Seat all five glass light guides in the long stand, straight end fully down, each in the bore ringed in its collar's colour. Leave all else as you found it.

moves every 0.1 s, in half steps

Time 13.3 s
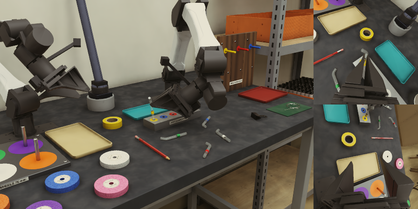C519 R447569477563577494547456424075 L496585492420559510514501599007

L516522496504500522500
L511528497502500513500
L508530500500500506500
L506530502
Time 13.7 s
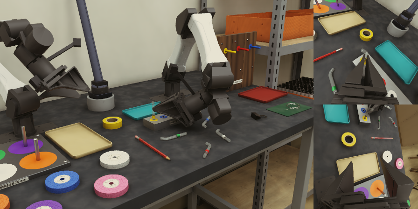C519 R447569477563577494547456424075 L497588492414550511513501599007

L504520501499500502500
L504514501499498502500
L504512499
hold
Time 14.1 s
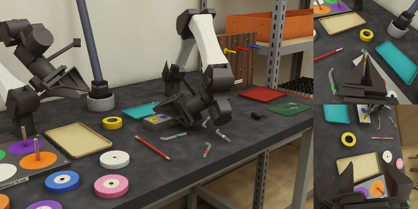C519 R447569477563577494547456424075 L497588492413549510513502599007

hold
L502512501499500502513
hold
L502512499
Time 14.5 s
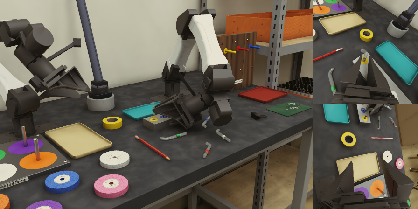C519 R447569477563577494547456424075 L497589492413548511513502599020

hold
L509502496497500497500
L523486494488504492500
L535482487476508483500
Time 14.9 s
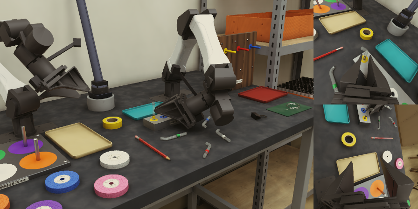C519 R447569477563577494547456424075 L499588492415551510515504599020

L546484478462514474500
L552488471449520467500
L557490467438524462500
L554494463433530458504
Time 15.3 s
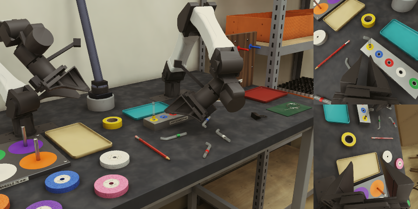C519 R447569477563577494547456424075 L508588487428569502531530590021

L545496461435536458500
L539498457437540459503
L536498454437542459500
L535498450437544459504
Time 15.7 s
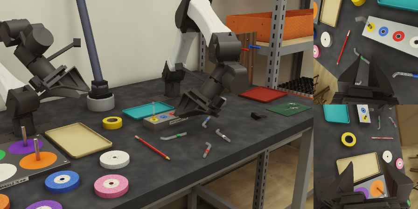C519 R447569477563577494547456424075 L515590481444582490558547567027

L536496446439544460500
L539496445441544458503
L539496445443542459500
L539496445443544459500
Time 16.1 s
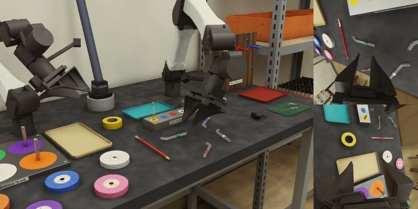C519 R447569477563577494547456424075 L523592470462587469586545523034

L538494446445544459500
L536494446447546460500
L536496446449546458500
L531498449451544461500
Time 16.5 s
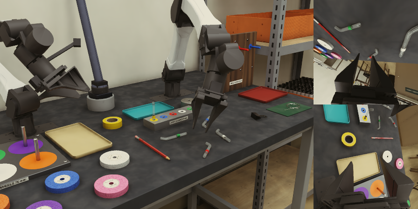C519 R447569477563577494547456424075 L530593459472582450596523483034

L523500455456538466500
L517506463467530472500
L514520473477522479500
L509522482485514487500
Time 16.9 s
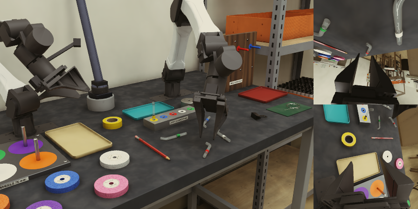C519 R447569477563577494547456424075 L534597453475576440593502463034

L503518490493508494500
hold
hold
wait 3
L502524501502500501496
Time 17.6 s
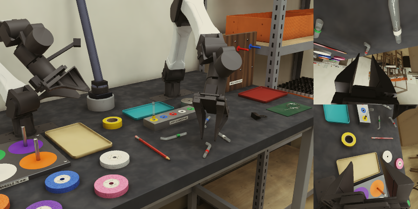C519 R447569477563577494547456424075 L535597452475575438592500462034

L507532498502498501492
L502538499502498501500
L504540501502498501497
L503542505504498501500
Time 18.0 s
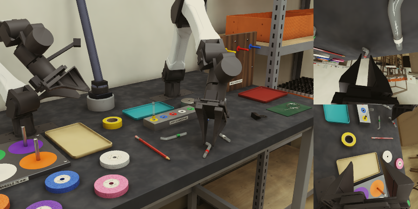C519 R447569477563577494547456424075 L535601452475574438593499462023

L502540507506498500500
L502532507
L504526507504496501477
hold
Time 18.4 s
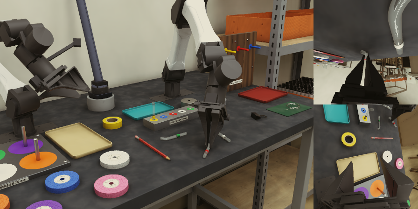C519 R447569477563577494547456424075 L535602451475574438593499463007

hold
L501528511
L501528511
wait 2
L498490516509490505500
L493456523513480512500
L490440543524464524500
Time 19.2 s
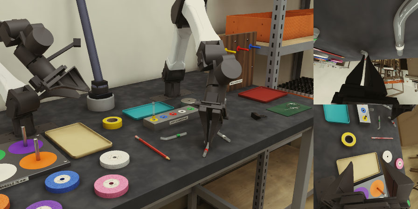C519 R447569477563577494547456424075 L535601454476577440595505468007

L484432549531452530500
L482432555532446532500
L482438557535444531500
L478446562536444533500
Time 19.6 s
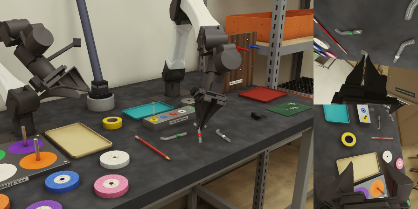C519 R447569477563577494547456424075 L530594466475585454595530505007

L474452563538446534500
L472454567540446534500
L471454566543446533500
L469458566544446534500
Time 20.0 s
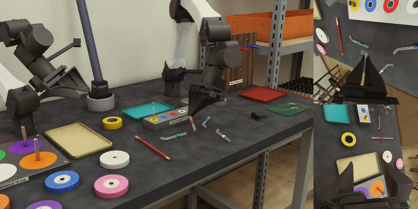C519 R447569477563577494547456424075 L524588480469591472577541549007

L467462563545446532500
L468462562545446532500
L467462563547446532500
L467466563549446533500
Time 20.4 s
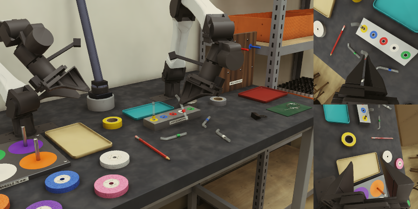C519 R447569477563577494547456424075 L518583492458590488545532583007

L468470562549448531500
L472474552544454527500
L477480543537460523500
L483494530526470518500
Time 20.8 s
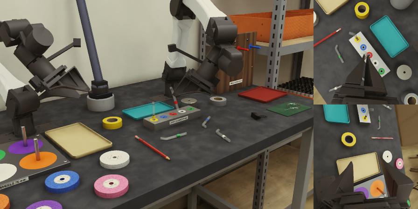C519 R447569477563577494547456424075 L513579502444583500513509599007

L489508518517478513500
L493508509510486507500
hold
L500496500499496502500
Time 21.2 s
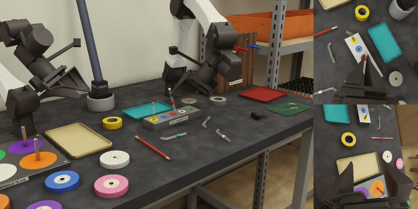C519 R447569477563577494547456424075 L512581504440580502504500600007

hold
hold
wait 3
L495508503501500498500
L493520504501502496500
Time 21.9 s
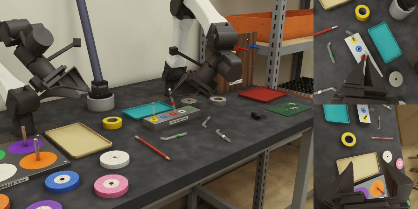C519 R447569477563577494547456424075 L511582504440580502504500600007

L497524503503502497500
L498522501
L499522502
L499524502505502497500
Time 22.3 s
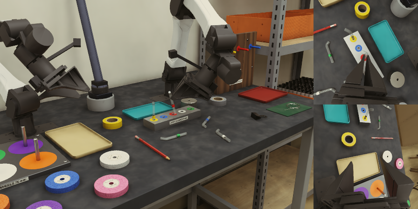C519 R447569477563577494547456424075 L511584504441581502505500600007

L498520501503502497500
L496516501501502496500
L491514502501502498500
L491512502500502500500
L498512499500500506500
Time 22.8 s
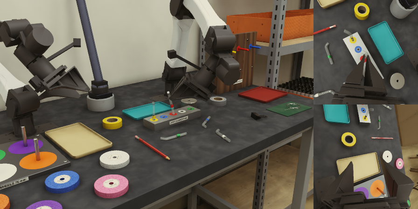C519 R447569477563577494547456424075 L510584504440580503505500600007

L509514498502500515500
L516518496501500525500
L522518496501500527500
L520528497499500518500
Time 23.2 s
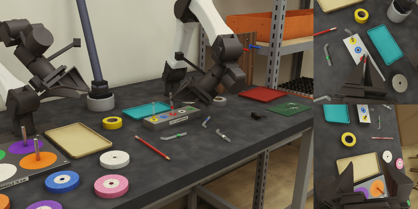C519 R447569477563577494547456424075 L512585504429571503504500600007

L516536496497502510500
L513540499
L508538502499502498500
L506526502499500498500
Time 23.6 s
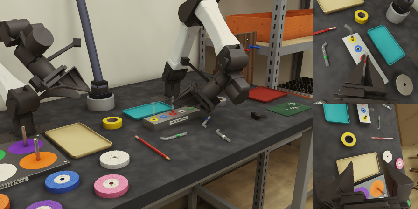C519 R447569477563577494547456424075 L513588504425566503504500600007

L504516501500500500500
hold
L502514499
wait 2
L504514499500500500513
hold
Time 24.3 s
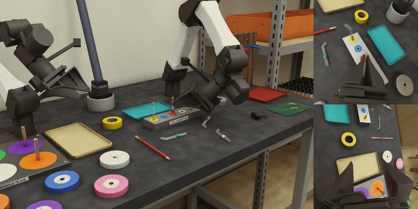C519 R447569477563577494547456424075 L513589504425566503504500600016

hold
hold
L509508498499502496500
L519498499499506489500
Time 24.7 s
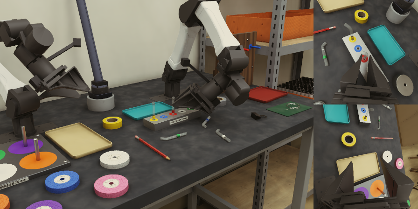C519 R447569477563577494547456424075 L513589504425566503504500600020

L531494492492514477500
L540494482483522464500
L545496473474530451500
L543492467468538443500
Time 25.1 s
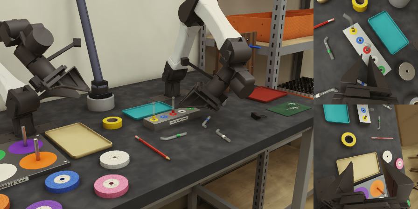C519 R447569477563577494547456424075 L520589502440580507517504599020

L541492458463542441504
L540496453460544443500
L543502452458544444507
L545506452459546447500
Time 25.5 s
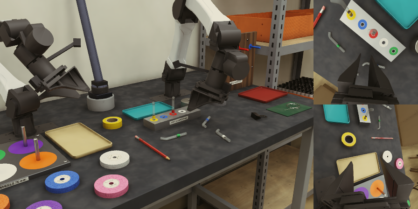C519 R447569477563577494547456424075 L527591495474596498547514587027

L549506454460546449504
L553506453462546450500
L552502450462546450503
L546496449462550452500
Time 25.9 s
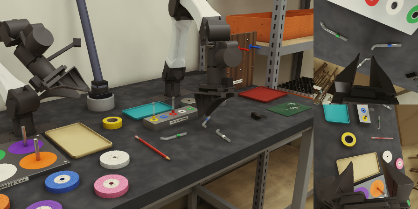C519 R447569477563577494547456424075 L537593485502597477575514565034

L537496450463548454500
L534500454468544460500
L531512463478534469500
L526528476487522480500
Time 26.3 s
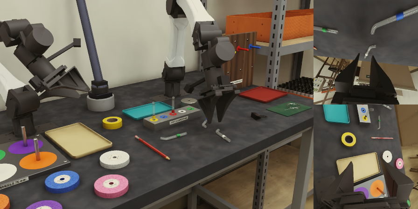C519 R447569477563577494547456424075 L544595476516588455592503538034

L516530488493510488500
L507524496
hold
hold
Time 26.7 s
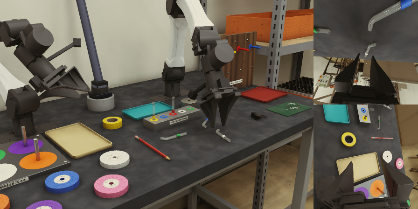C519 R447569477563577494547456424075 L546597474518585450594500535034

hold
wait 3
L507526506504500499496
L509534507504500499492
L509538507
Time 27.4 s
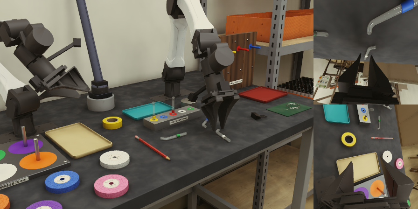C519 R447569477563577494547456424075 L546600474518585451594500534026

L509534507504500499497
L507532506
L504532507504500501500
hold
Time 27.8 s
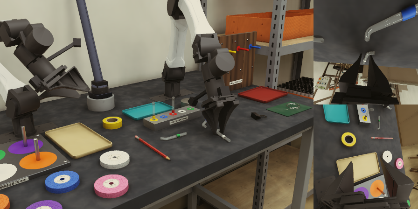C519 R447569477563577494547456424075 L547603475518586452594500535023

hold
L504522507504500499477
hold
hold
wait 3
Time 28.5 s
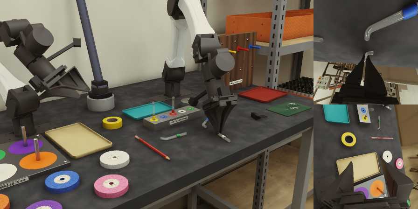C519 R447569477563577494547456424075 L547603474519585451594499535007

L495490509504492509500
L488460511500482521500
L480444526502468536500
L476438533504458545500
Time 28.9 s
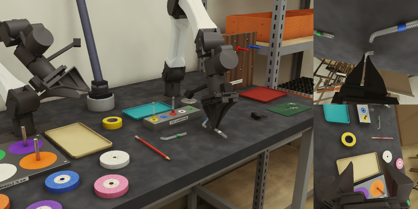C519 R447569477563577494547456424075 L544599479510590458587513548007

L473436536505452549500
L471442535505450549500
L468452541508450550500
L464460546512452553500
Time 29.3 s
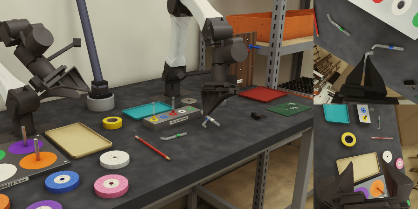C519 R447569477563577494547456424075 L537592488491594466558533575007

L463460548514452554500
L462460547516452552500
L461464549518452553500
L463466550520450554500
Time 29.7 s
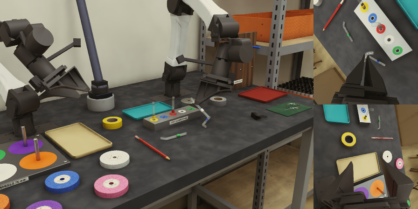C519 R447569477563577494547456424075 L531586497468590471518536591007

L466466546520450554500
L465464544520452554500
L464466540522454554500
L465470536522454554500
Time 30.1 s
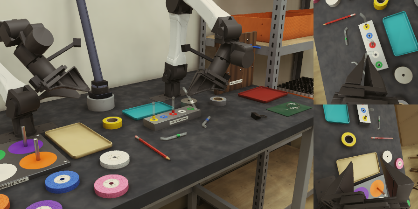C519 R447569477563577494547456424075 L524580504447580471478521595007

L468478530519458549500
L472484525517464542500
L479498515512474531500
L488512507509482521500
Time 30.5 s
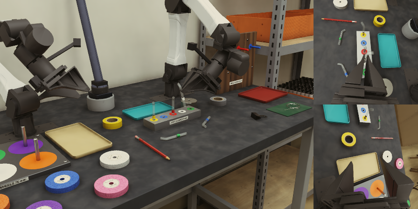C519 R447569477563577494547456424075 L520579508436569467456502590007

L495512503505490512500
L498504501502494507500
hold
hold
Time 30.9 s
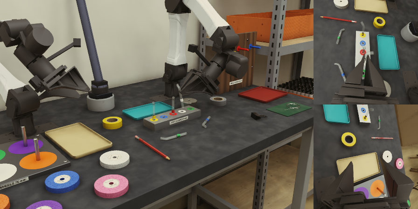C519 R447569477563577494547456424075 L519580509434567466454500589007

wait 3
L500512500499498504500
L499520502497500503500
L499522504
L499516502
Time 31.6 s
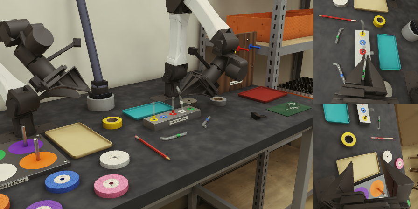C519 R447569477563577494547456424075 L519583509434567466454500589007

L501516502499500502500
L499516502502500501500
L495514503
L491510502502502499500
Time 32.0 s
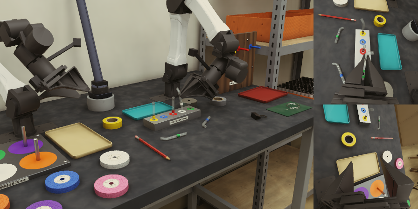C519 R447569477563577494547456424075 L519584509434566465454500589007

L491510502501502496500
L491510502501502498500
L496510505498500506500
L504510509497500518500
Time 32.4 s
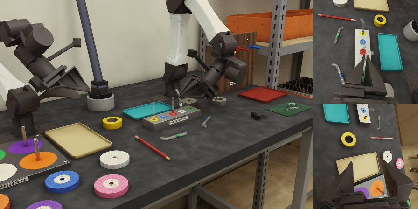C519 R447569477563577494547456424075 L518584509433566465454501589007

L510512509493500525500
L515516506489500524500
L513524506491502516500
L511528505493502509500
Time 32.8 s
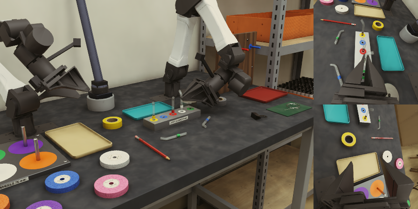C519 R447569477563577494547456424075 L520586510425553460454501589007

L507528504
L503524505500500500500
L501516502500500500500
L502510501499500502500
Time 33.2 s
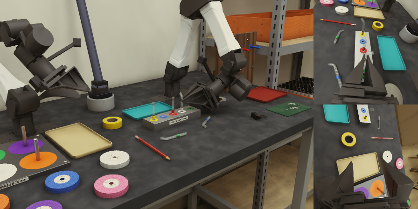C519 R447569477563577494547456424075 L521588510423550460454501589007

hold
L502510501500500500500
hold
hold
L500510500500500500513
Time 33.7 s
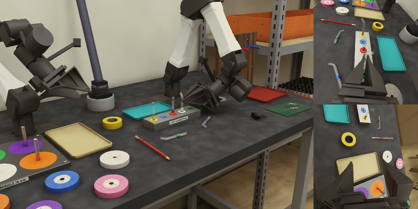C519 R447569477563577494547456424075 L521588510423549459453500588007

hold
hold
L500508500500500500500
R506494500502498501490 L507502504501500498500
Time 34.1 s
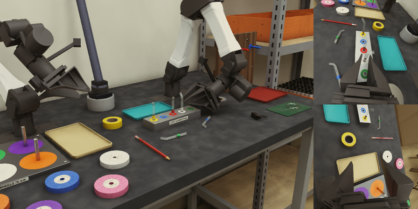C519 R447569477563577494547456424074 L521588510423549459453501588020

R517482499504496501500 L522490510500500494500
R534476497507494504489 L541482516500500485500
R554478495509490507500 L562478518501500475500
R567490492510488509490 L575468513497500468500
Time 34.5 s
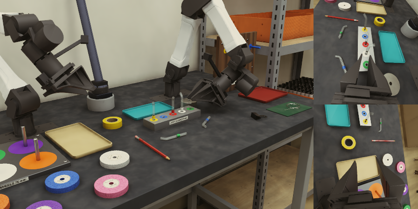C519 R454567476559581502553463424045 L529586513428557459453504588020

R574500490512488510500 L584450503494498463500
R577506491512488510489 L588436492490496462504
R579508492514488510500 L584428484487492465500
R583514493514488510500 L585428481482490468505
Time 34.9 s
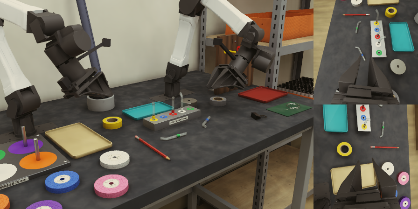C519 R466570474552585511560473425033 L544577511442567453453519586024

R587514494512488508500 L588430482476486466500
R591520495512490508500 L595432488473484465504
R595524494514490508500 L599432497471480465500
R597530495514490508500 L596434505470478466503
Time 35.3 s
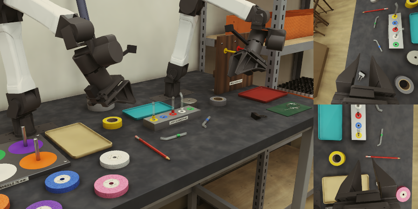C519 R484575472544587523567485428033 L564564508465568436449544574034

R597536495512490508500 L584440512469480470500
R596542498512490508500 L567448513471484477500
R594546500514490508500 L551460510478488481500
R587548500515492506500 L533470507485492485500
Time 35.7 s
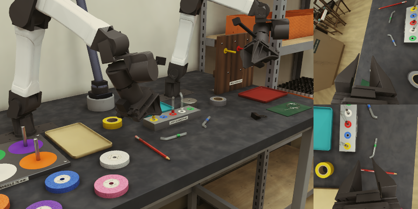C519 R502584471538587533572495431033 L575558510479561424447559561034

R575548501513494506500 L517476505
R558546502509494505500 L510480503
R541542501
R524532505504498501500
